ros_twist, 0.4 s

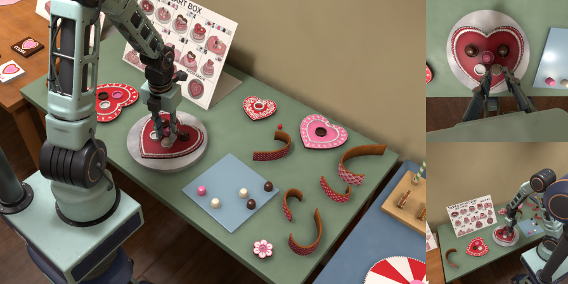R 365 85 82, -1 0 -100, 25 -97 0, 33. Base. Camera -253 -627 1074, 51 44 -74, 65 -76 -1

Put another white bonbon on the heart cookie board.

twist: {linear: {x: -0.015, y: -0.137, z: 0.073}, angular: {x: 0.00, y: -0.01, z: -0.10}}
gripper: {position: 0.038}
cmd_vel: {linear: {x: 0.000, y: 0.000}, angular: {z: 0.000}}
